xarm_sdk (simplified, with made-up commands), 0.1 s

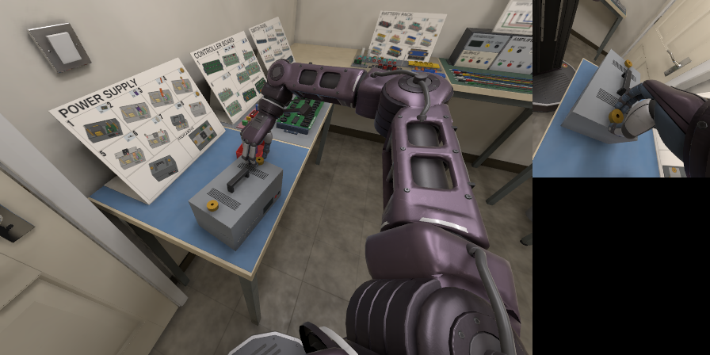R 483 -238 130, 0 1 -100, -25 97 1, 25, tips 12 20 105, 20 58 105, 5 58 105, -8 34 55, -18 33 50. Base. Head -31 46. Camera 120 -44 482, 60 -36 -72, -51 -86 0
arm.set_servo_cartesian([483.3, -238.2, 130.2, 179.7, 0.1, -165.4])
arm.set_gripper_position(267)
arm.move_thumb(12.2, 20.0, 104.8)
arm.move_index(19.7, 57.6, 105.0)
arm.move_middle(5.2, 58.1, 104.8)
arm.move_ring(-8.0, 33.6, 55.2)
arm.move_little(-18.1, 32.6, 49.7)
base.move(0.0, 0.0, 0.0)
head.move(-30.8, 45.7)

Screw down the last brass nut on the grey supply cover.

arm.set_servo_cartesian([482.5, -237.9, 130.7, 179.6, 0.1, -165.8])
arm.set_gripper_position(175)
arm.move_thumb(12.2, 25.9, 103.8)
arm.move_index(19.7, 53.6, 105.0)
arm.move_middle(5.2, 54.1, 104.9)
arm.move_little(-17.9, 32.6, 49.7)
base.move(-0.1, 0.2, 0.0)
